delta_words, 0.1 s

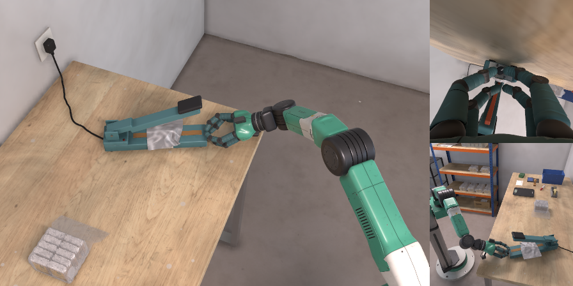R 12 1178 948, -90 43 6, 8 28 -96, 9, tips 18 -14 145, 18 11 144, -18 9 144, -18 -8 144. Camera 1214, 2 79 61, 100 -2 0

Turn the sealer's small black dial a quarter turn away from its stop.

R left 2 up 1 away 4 tipnear 14 tipright 1 close 9t500501500i500496499m500500500
